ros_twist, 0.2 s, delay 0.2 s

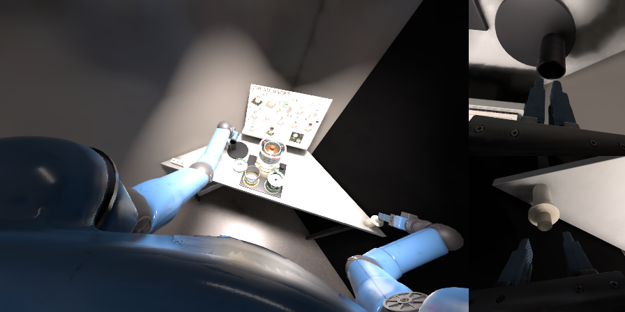R 481 -608 943, 47 0 -88, 1 100 0, 46. L 729 241 923, 47 -5 -88, 12 99 0, 12. Base. Camera 97 22 1715, 53 18 -83, 32 -95 0

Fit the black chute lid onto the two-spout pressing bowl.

right_twist: {linear: {x: 0.000, y: 0.000, z: 0.000}, angular: {x: 0.00, y: 0.00, z: 0.00}}
right_gripper: {position: 0.046}
left_twist: {linear: {x: 0.004, y: 0.001, z: -0.021}, angular: {x: -0.02, y: -0.08, z: 0.04}}
left_gripper: {position: 0.052}
cmd_vel: {linear: {x: 0.000, y: 0.000}, angular: {z: 0.00}}
